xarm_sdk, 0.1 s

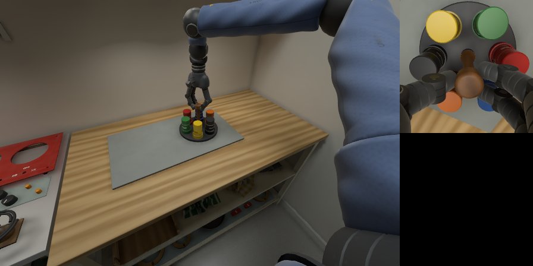R 814 -236 1025, 0 0 -100, 82 57 0, 22, tips 0 -22 175, 15 22 177, -15 23 177. Base. Camera 138 -31 1434, 73 -23 -64, -30 -95 0
arm.set_servo_cartesian([814.0, -236.0, 1024.8, -180.0, -0.2, 124.5])
arm.set_gripper_position(124)
arm.move_thumb(0.0, -22.1, 175.2)
arm.move_index(15.2, 22.5, 177.2)
arm.move_middle(-15.2, 22.6, 177.3)
base.move(0.0, 0.0, 0.0)

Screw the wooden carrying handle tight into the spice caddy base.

arm.set_servo_cartesian([814.7, -234.8, 1025.3, -179.9, -0.3, 101.5])
arm.set_gripper_position(41)
arm.move_thumb(0.0, -1.4, 166.3)
arm.move_index(15.2, 6.1, 171.2)
arm.move_middle(-15.2, 6.4, 171.5)
